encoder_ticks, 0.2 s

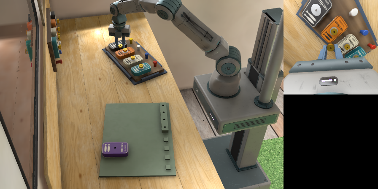R joints 24 45 -34 79 27 64 -131, 506 -412 115, 0 1 -100, -94 35 0, 24. Torso joints 488. Base. Camera 767 1180 1174, -17 -73 -66, -97 24 -1
2316,2558,1667,2947,2352,2776,562,24,488,0,0,2048

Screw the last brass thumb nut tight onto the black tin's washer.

2410,2611,1713,2825,2329,2821,420,23,488,0,0,2048
